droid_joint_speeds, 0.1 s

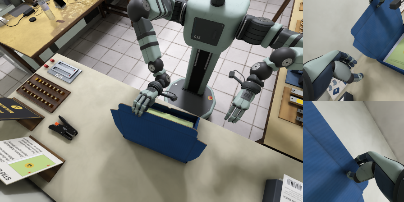R joints 121 10 36 99 -4 84 -41, 668 -60 1095, 95 -2 -31, 31 0 95, 18, tips 13 28 103, 18 59 105, 4 58 105, -11 58 102. L joints 106 74 92 140 60 39 -41, 486 237 1024, 47 -5 -88, -88 10 -47, 31, tips 13 -17 104, 18 -61 105, 3 -61 105, -10 -62 102. Torso joints 689. Base. Camera 832 115 1606, -39 -28 -87, -48 87 -6

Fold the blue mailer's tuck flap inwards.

[0.00, 0.00, 0.00, 0.00, 0.00, 0.00, 0.00, 0.71, -0.001, -0.012, 0.003, 0.000, 0.000, 0.000, 0.000, 0.000, 0.000, 0.000, 0.000, 0.000, 0.00, 0.00, 0.00, 0.00, 0.00, 0.00, 0.00, 0.61, 0.000, 0.000, 0.000, 0.000, 0.000, 0.000, 0.000, 0.000, 0.000, 0.000, 0.000, 0.000, 0.000, 0.000, 0.000, 0.00]
